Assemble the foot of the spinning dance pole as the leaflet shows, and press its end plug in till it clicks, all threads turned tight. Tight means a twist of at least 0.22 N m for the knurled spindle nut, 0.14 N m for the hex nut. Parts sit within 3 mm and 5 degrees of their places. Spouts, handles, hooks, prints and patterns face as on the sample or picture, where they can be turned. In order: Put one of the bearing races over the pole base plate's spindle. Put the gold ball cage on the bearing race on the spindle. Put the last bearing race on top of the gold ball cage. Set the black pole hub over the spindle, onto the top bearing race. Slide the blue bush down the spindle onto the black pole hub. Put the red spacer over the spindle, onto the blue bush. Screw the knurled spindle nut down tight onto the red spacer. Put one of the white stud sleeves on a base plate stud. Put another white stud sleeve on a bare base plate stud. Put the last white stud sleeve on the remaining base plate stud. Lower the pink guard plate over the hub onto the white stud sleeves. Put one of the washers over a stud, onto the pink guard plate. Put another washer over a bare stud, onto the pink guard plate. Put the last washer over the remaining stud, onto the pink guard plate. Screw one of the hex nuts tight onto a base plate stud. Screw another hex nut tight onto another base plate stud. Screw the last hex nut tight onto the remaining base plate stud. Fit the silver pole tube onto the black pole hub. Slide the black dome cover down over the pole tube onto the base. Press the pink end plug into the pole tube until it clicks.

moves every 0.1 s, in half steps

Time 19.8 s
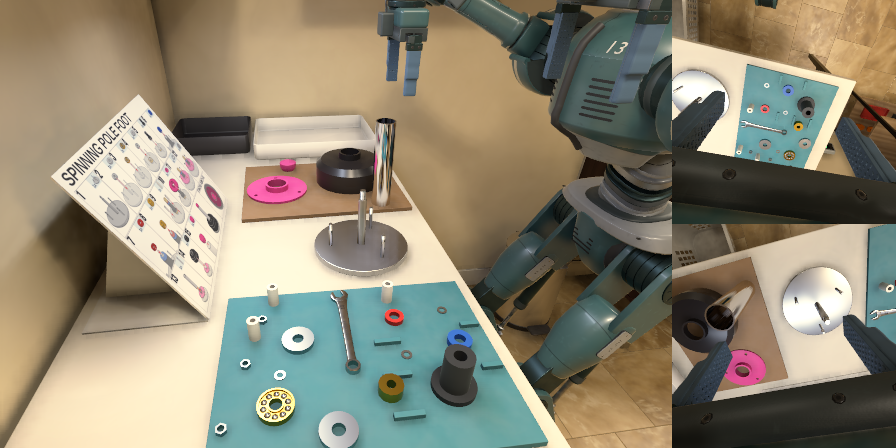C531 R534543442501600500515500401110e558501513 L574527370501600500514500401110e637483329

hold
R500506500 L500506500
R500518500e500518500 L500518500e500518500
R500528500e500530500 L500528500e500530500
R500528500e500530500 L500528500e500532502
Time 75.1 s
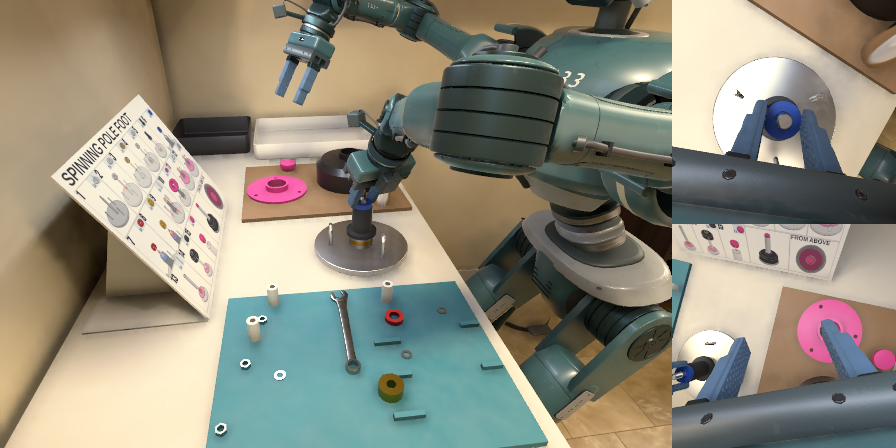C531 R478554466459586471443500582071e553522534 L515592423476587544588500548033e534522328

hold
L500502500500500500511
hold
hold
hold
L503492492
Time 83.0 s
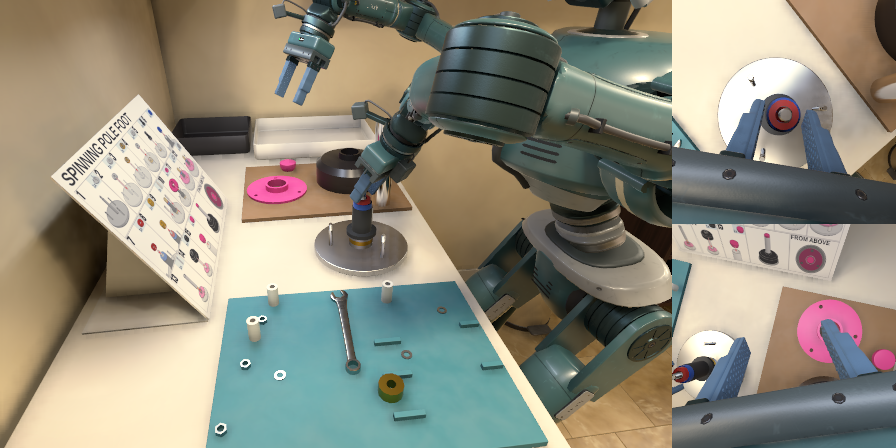C531 R478554466459586471443500582071e553522534 L516587420462587533566500575038e535517331

L512498427491520491509
L509512406488528488500
L508520398486530488500
L508522396483530489500e547510420
L508522396483532489500e547512431
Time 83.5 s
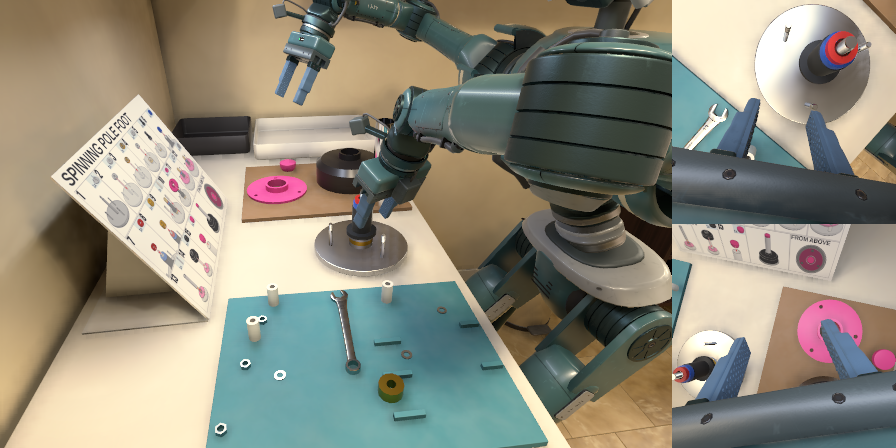C531 R478554466459586471443500582071e553522534 L519589397478593530581500558047e545518310

L506522398483532491500e549512435
L504522395483530491500
L504522395481530491500
L504520395481532493500
L504522395481532493500
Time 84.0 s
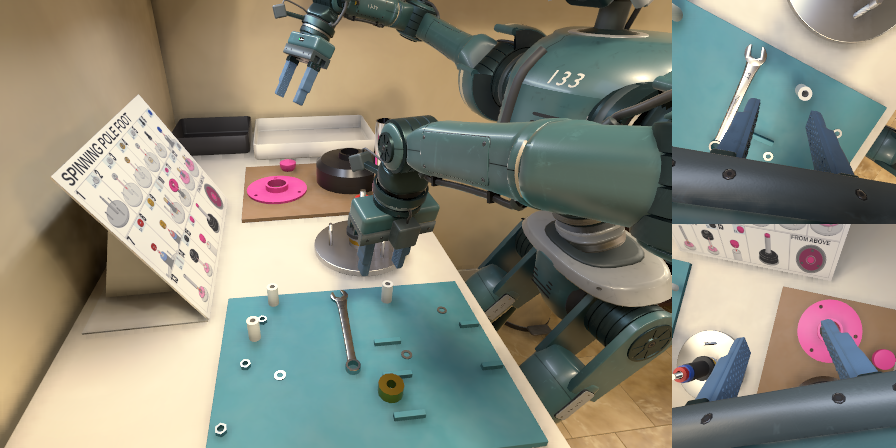C531 R478554466459586471443500582071e553522534 L521595370492598520594500534047e558523295

L505522393481532495500
L503520393480530497500e548506465
L503520393480530497500e545504471
L502522401482530497500e541510474
L502530409484526497500e536514477
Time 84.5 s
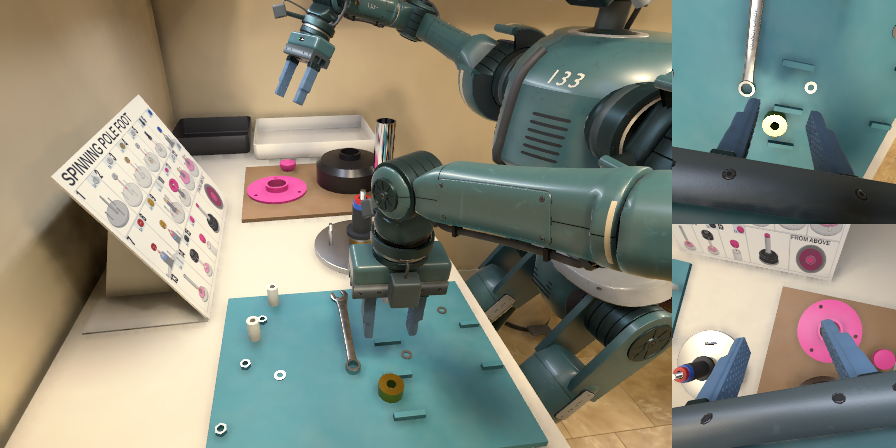C531 R478554466459586471443500582071e553522534 L522601343499600506600500507047e570526286

L502538438488518500500
L499540469492510501500
L499528492
L500512500
hold
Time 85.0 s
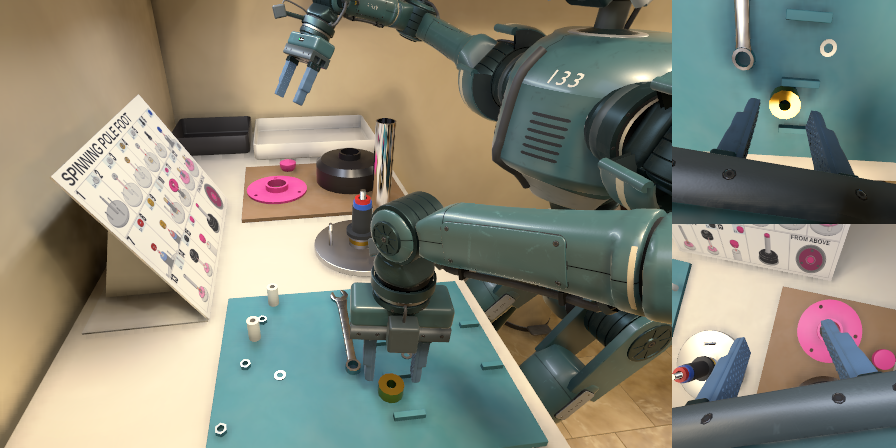C531 R478555466459586471443500582071e553522534 L522608334500600500600500498047e572529284

L500500502
hold
L500514500
L502532500502500500500
L502538500
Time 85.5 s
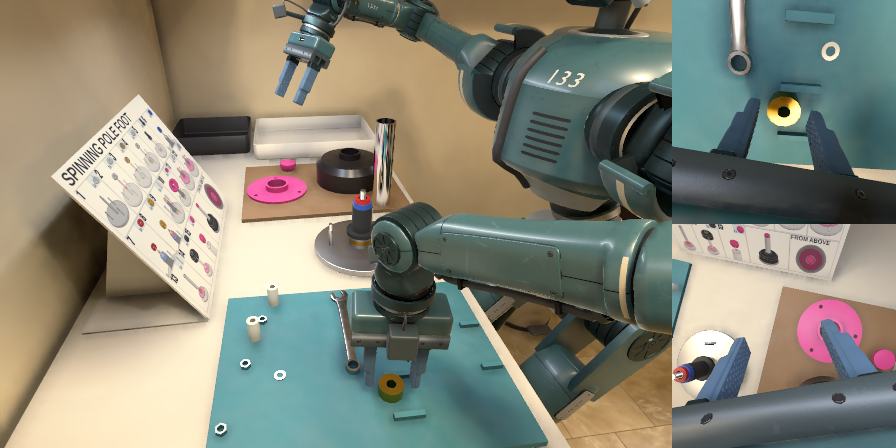C531 R478554466459586471443500582071e553522534 L523612335500600500600500498047e571530284

L500532500
L500518500
hold
hold
L500500500500500500460
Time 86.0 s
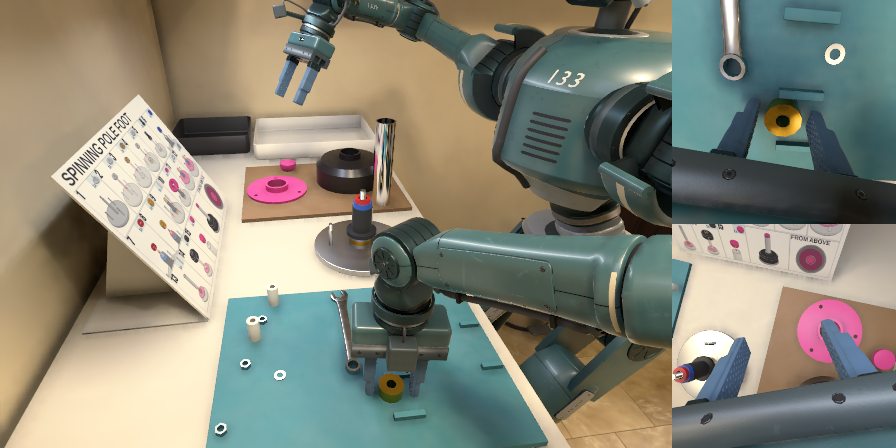C531 R478554466459586471443500582071e553522534 L523616335500600500600500498046e570532285

L500500500500500500460
L500500500500500500460
hold
hold
hold
L499478504500498500500
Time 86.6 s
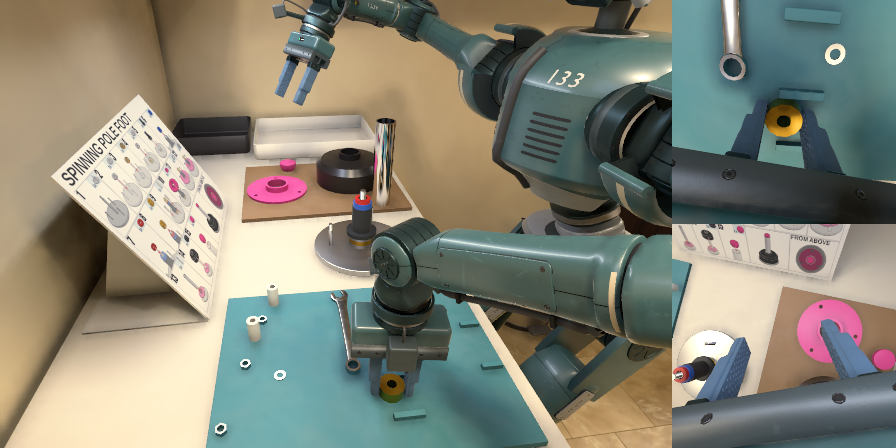C531 R478554466459586471443500582071e553522534 L523615335500600500600500498033e570532285

L498458510500492500500
L497452530500478500500
L500458553500464500500e468472523
L498460577500448500500
L498460591500436500500
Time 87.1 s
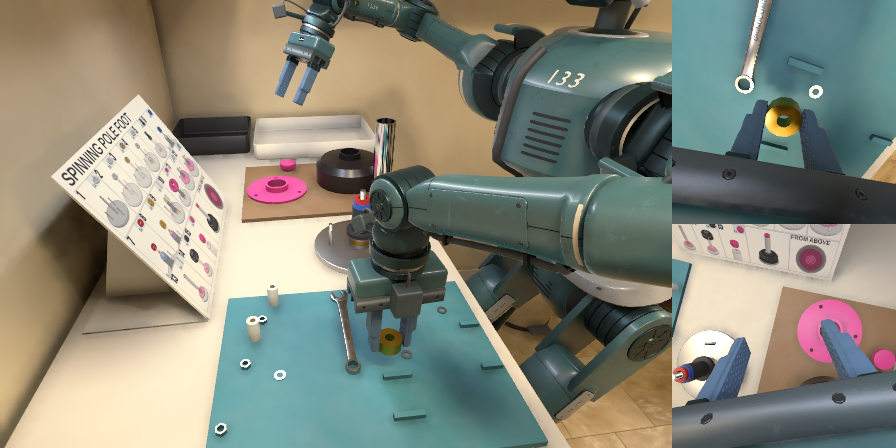C531 R478554466459587471443500582071e553522534 L522604347500600500596500528033e565526289

L498460599500430500500
L498458603500428500500
L496456605502426502500e438462571
L496456605502424502500e443460578
L496458603502424500500e448462583
